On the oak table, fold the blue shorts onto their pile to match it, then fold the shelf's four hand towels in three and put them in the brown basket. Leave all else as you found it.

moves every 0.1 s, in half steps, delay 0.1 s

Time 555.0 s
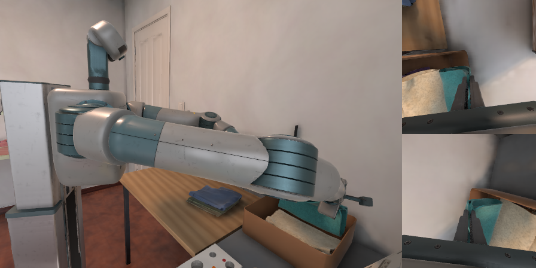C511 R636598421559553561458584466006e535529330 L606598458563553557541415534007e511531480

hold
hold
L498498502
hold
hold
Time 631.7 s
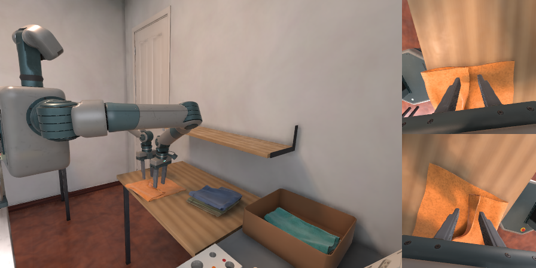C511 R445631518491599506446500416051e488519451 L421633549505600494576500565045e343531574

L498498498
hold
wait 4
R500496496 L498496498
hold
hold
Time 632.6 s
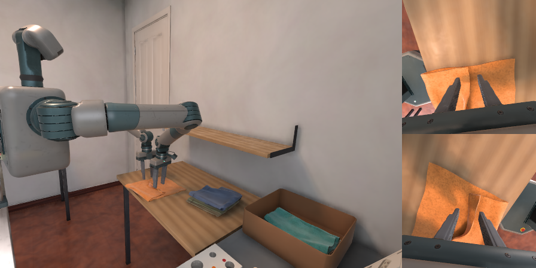C511 R445631518491599506446500416051e488520452 L421633548505600493577500564045e343531574

R498498498 L500498498
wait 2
R479492510502506502493 L494494496496500496500
R461484519504514504500 L490488497494500494500
R448484526506520506500 L488488497491500493500
R444486528506524506493 L490490499491500493500
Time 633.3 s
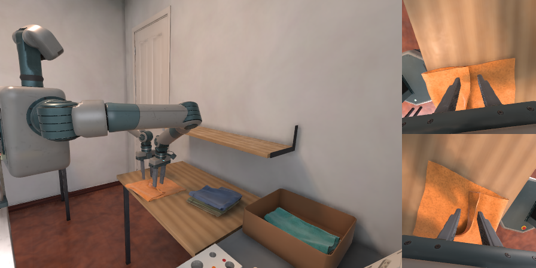C511 R443630520490599507443500418044e487519453 L421633548506599492577500564045e341531574

R446496530504526504500e477508536 L494494498494500494500
R452506532502526502495e471508540
R462514527500524502500e473512538
R473520518500520500500
R485520509
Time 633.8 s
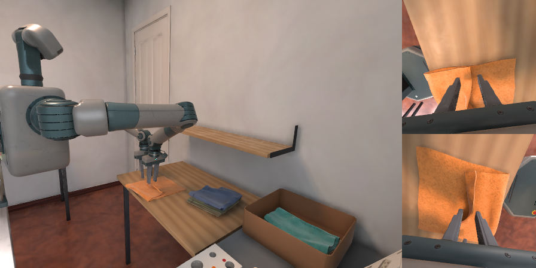C511 R432630526489599511429500429032e483520459 L419632548510599488577500564045e337532576

R492526503502506500500
R498532498
R502534498500500500493
R506526494500492500500
R509512489498484498493
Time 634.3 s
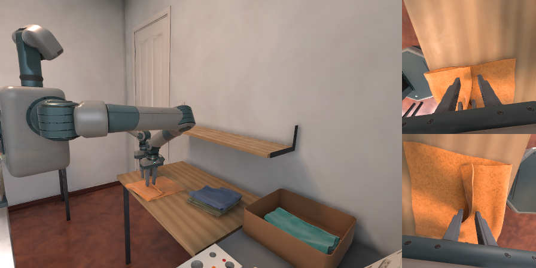C511 R430636528490599512425500433025e481525462 L419632548510599488577500564045e337532576

R513504485498480498500
R515500485498480498500
R517500485498480498500
R517498487500480496500
R517498487500480496500
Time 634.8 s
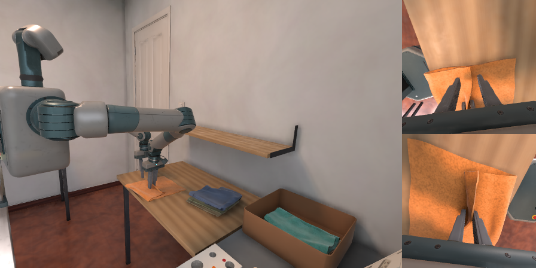C511 R433638525490599509435500424018e482526460 L419632548510599488577500564045e337532576

R517498487500482498497
R517498487498484498497e502496498
R519498487498486498500
R519498489498488498500
R519498489500490498500
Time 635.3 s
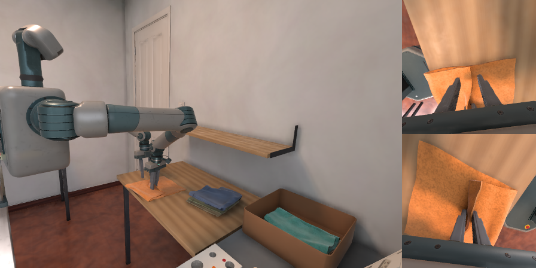C511 R437638523490599507445500417015e483525459 L419632548510599488577500564045e337532576

R517498489500490498500
R515498489500492498500
R511498491
R506498496
R502498498500498500500
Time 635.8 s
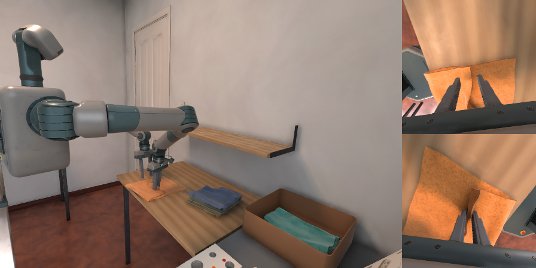C511 R441638521491599506451501413015e485524457 L419632548510599488577500564045e337532576

hold
hold
hold
R504498496 L503494488
R509498491 L510490477500500500497
R513498489500500502500 L514488471
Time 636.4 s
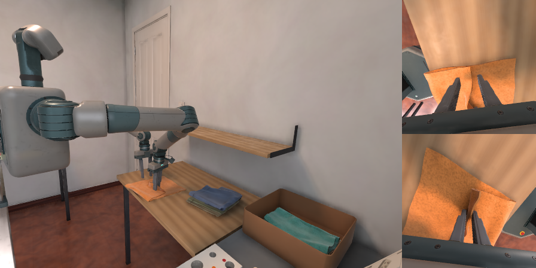C511 R441638521491599506451501413015e485524456 L420632548510599488577500564045e337532576

R517498489 L516488469
R515498489500502502500 L516492469e525492492
R515498491 L518494469500500500497e529498490
R517496489 L518496467502500500500e529498490
R519496489 L519498464
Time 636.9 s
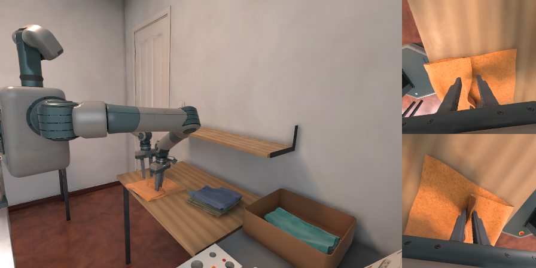C511 R444638519490599506451500413015e487524453 L423630542510599488577500564039e341530574

R519498489 L519500464
R517498489500500500497 L519502464502500502497
R515498491 L514504473
R514498493500500500497 L511506479
R510498495 L505516488
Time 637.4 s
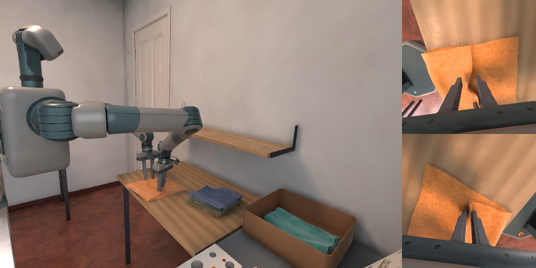C511 R448638517490599506451500413012e489524450 L427630535509599489577500564036e348531572

R506498498500500500497 L502526494
R504498500 L498534498
R502498500500500500497 L498536500500500500494
L496528500
L494520500502500500493
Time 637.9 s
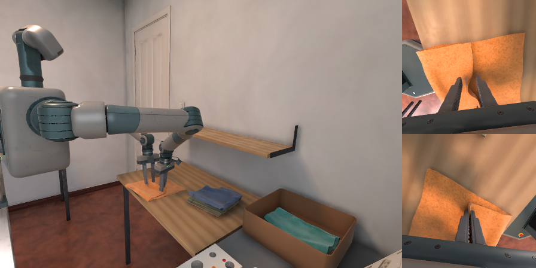C511 R450638516490599506451500413003e490524449 L428636534509599489577500564030e350535570

R500496498500500500504 L488508503
Re496498506 L482504505502500502496
L480500507502500502500
R498498500 L483500509502500502500
L485500511
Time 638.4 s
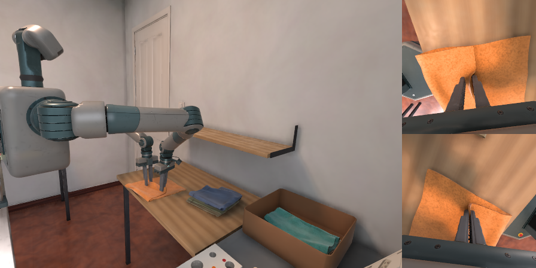C511 R450638516489599506451500413003e490524449 L426639535508599490577500564019e349536571

L485498515502500502497
L485498515e492490505
L483498515502500502500e492490505
L485498515e490494505
L485498515502500502500
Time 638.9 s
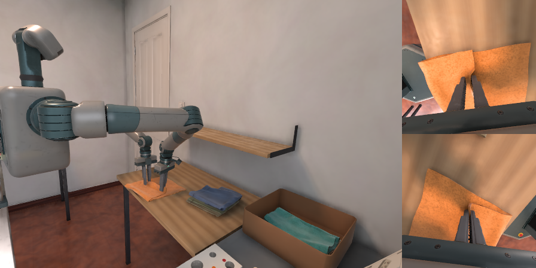C511 R450638517489599506451500413003e489524449 L423639538507599491577500564016e347535572

L485498515
L485498515502500502503
L485498515
L485498515
L485498515502500500497
